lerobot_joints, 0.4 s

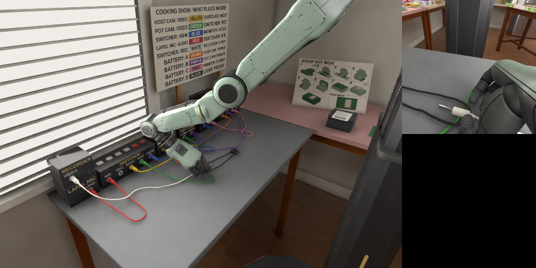R joints -11 34 31 -4 -112 -143, 459 16 16, -16 -46 -87, -96 28 3, 10, tips 22 36 129, 24 77 130, 8 53 89, -14 48 79. Torso joints 784. Base. Camera 24 727 635, 46 -75 -48, -85 -53 1
{"j1.pos": -10.9, "j2.pos": 33.5, "j3.pos": 31.5, "j4.pos": -3.9, "j5.pos": -112.2, "j6.pos": -143.4, "grip.pos": 9, "thumb_x.pos": 22.0, "thumb_y.pos": 35.6, "thumb_z.pos": 128.8, "index_x.pos": 23.6, "index_y.pos": 77.3, "index_z.pos": 130.2, "middle_x.pos": 8.4, "middle_y.pos": 52.6, "middle_z.pos": 89.1, "ring_x.pos": -13.7, "ring_y.pos": 48.2, "ring_z.pos": 79.4, "t1.pos": 784.0, "forward.pos": 0.0, "left.pos": 0.0, "turn_left.pos": 0.0}

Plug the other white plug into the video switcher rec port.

{"j1.pos": -10.5, "j2.pos": 31.7, "j3.pos": 32.4, "j4.pos": -5.1, "j5.pos": -108.9, "j6.pos": -144.8, "grip.pos": 9, "thumb_x.pos": 22.0, "thumb_y.pos": 35.8, "thumb_z.pos": 128.8, "index_x.pos": 23.6, "index_y.pos": 77.2, "index_z.pos": 130.1, "middle_x.pos": 8.3, "middle_y.pos": 52.3, "middle_z.pos": 88.8, "ring_x.pos": -13.7, "ring_y.pos": 48.2, "ring_z.pos": 79.5, "t1.pos": 784.0, "forward.pos": 0.0, "left.pos": 0.0, "turn_left.pos": 0.0}
